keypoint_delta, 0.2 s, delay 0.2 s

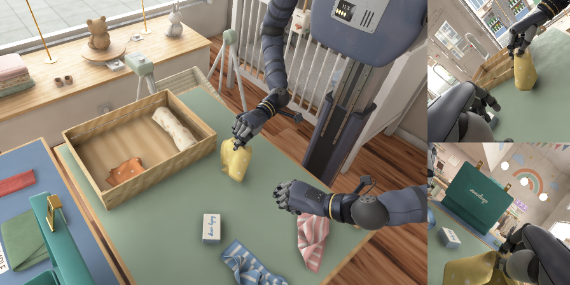R 104 688 638, -47 75 -47, -52 -67 -53, 0, tips 16 53 123, 15 68 125, 6 45 63, -10 43 56, -22 42 51. L 216 686 435, -31 93 21, 76 38 -54, 30, tips 15 -16 124, 15 -78 125, 7 -44 75, -10 -40 66, -22 -40 59. Base. Camera 1604, 2 72 69, 100 -3 0

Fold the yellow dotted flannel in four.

R492504485506502498502496492t501515494i503482495m500499500r500500500l500500500 L500500500503501498496498502t500500500m500500500l500500500 B500500500
